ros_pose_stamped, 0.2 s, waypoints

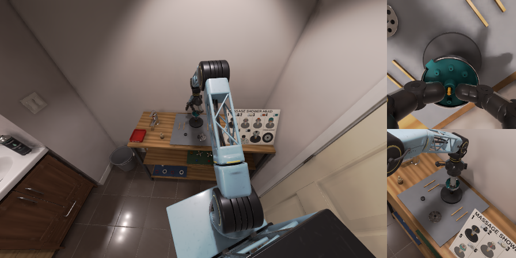R 849 -189 146, -4 0 -100, 94 34 -4, 12, tips 0 -20 158, 30 100 175, 0 15 161, -30 100 175. Camera 14 173 908, 63 -25 -73, -37 -93 0
pose: {position: {x: 0.8493, y: -0.1888, z: 0.1460}, orientation: {x: -0.573, y: -0.819, z: 0.011, w: 0.016}}
gripper: {position: 0.0119}
thumb: {thumb_x: 0.0000, thumb_y: -0.0203, thumb_z: 0.1582}
index: {index_x: 0.0303, index_y: 0.0999, index_z: 0.1746}
middle: {middle_x: 0.0000, middle_y: 0.0149, middle_z: 0.1612}
ring: {ring_x: -0.0303, ring_y: 0.1000, ring_z: 0.1746}

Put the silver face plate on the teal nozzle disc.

pose: {position: {x: 0.8493, y: -0.1889, z: 0.1461}, orientation: {x: -0.573, y: -0.819, z: 0.011, w: 0.016}}
gripper: {position: 0.0225}
thumb: {thumb_x: 0.0000, thumb_y: -0.0243, thumb_z: 0.1582}
index: {index_x: 0.0303, index_y: 0.1139, index_z: 0.1656}
middle: {middle_x: 0.0000, middle_y: 0.0209, middle_z: 0.1602}
ring: {ring_x: -0.0303, ring_y: 0.1140, ring_z: 0.1656}
